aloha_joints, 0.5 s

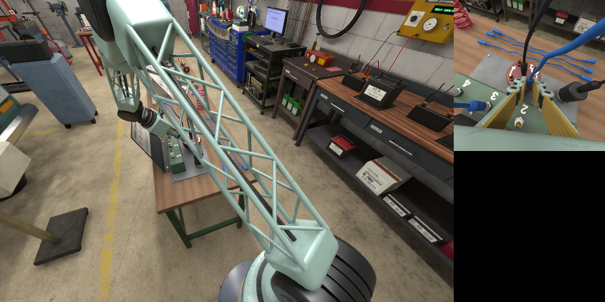R joints -24 51 95 -48 52 136, 843 145 926, 16 -58 -80, -96 -26 -1, 18. Torso joints 155. Camera 52 180 1586, 65 -25 -72, -36 -93 0
[-0.420, 0.886, 1.659, -0.845, 0.910, 2.367, 0.10, 0.155]

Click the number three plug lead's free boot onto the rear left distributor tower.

[-0.412, 0.878, 1.664, -0.829, 0.895, 2.349, 0.09, 0.154]
